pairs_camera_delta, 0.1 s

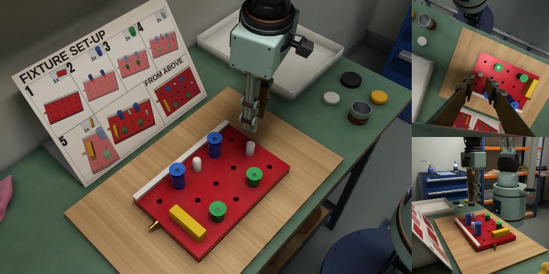R 104 -48 876, 0 63 78, -48 68 -55, 34. Camera 823, -1 -63 -77

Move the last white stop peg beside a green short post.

position x=-1 y=-28 z=-34 rotation rx=-0.2 ry=+0.5 rz=-0.4
